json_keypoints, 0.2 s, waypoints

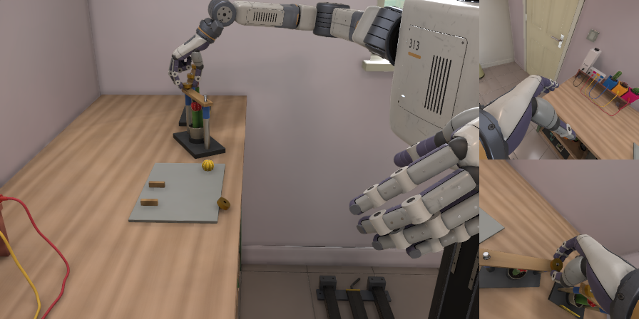R 481 -589 170, -1 0 -100, 99 -15 0, 24, tips 15 27 124, 24 66 125, 6 67 125, -10 40 60, -21 40 55. L 431 367 325, 53 -58 -62, -73 -68 1, 96, tips 15 12 123, 21 -106 124, 4 -106 125, -13 -107 122, -28 -104 102. Base. Camera 650 683 513, -22 -88 -42, -97 25 0
{"right": {"points": [481.6, -589.1, 290.0, 459.0, -586.0, 170.1, 503.0, -592.8, 169.9], "thumb": [14.5, 27.0, 124.0], "index": [23.5, 66.3, 125.3], "middle": [6.4, 66.7, 125.1], "ring": [-9.7, 40.2, 60.4], "little": [-21.4, 40.0, 54.7]}, "left": {"points": [367.6, 436.9, 399.8, 388.7, 327.8, 326.1, 473.7, 406.8, 324.9], "thumb": [15.0, 12.0, 123.1], "index": [21.1, -105.6, 124.2], "middle": [4.0, -106.2, 125.3], "ring": [-12.6, -106.9, 121.5], "little": [-28.2, -104.4, 102.2]}, "base": [0.0, 0.0, 0.000]}

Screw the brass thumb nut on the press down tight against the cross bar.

{"right": {"points": [481.8, -589.4, 289.9, 469.2, -581.0, 170.0, 493.2, -597.7, 169.9], "thumb": [15.4, 32.7, 123.1], "index": [22.9, 63.5, 125.0], "middle": [6.3, 62.9, 124.3], "ring": [-9.8, 41.2, 58.7], "little": [-21.3, 40.6, 53.4]}, "left": {"points": [367.7, 437.0, 399.7, 388.8, 328.0, 326.0, 473.8, 406.9, 324.9]}, "base": [0.0, -0.1, 0.000]}
